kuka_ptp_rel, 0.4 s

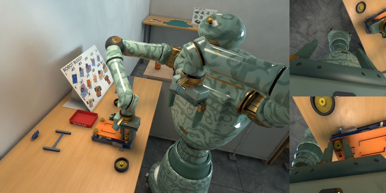R joints 113 25 -123 113 -108 71 -159, 425 -106 80, 0 0 -100, 67 -74 0, 28. L joints 142 33 -98 121 162 -104 117, 333 102 350, 0 0 -100, 0 -100 0, 110. Torso joints 294. Base. Camera 716 399 728, -49 -66 -57, -84 54 9

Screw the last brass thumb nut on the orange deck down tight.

R: PTP_REL {A1 -2.74, A2 1.43, A3 3.25, A4 0.09, A5 -3.34, A6 3.78, A7 36.14}
R: GRIP(13.7)
L: PTP_REL {A1 0.02, A2 0.04, A3 0.01, A4 0.05, A5 0.01, A6 0.00, A7 0.01}
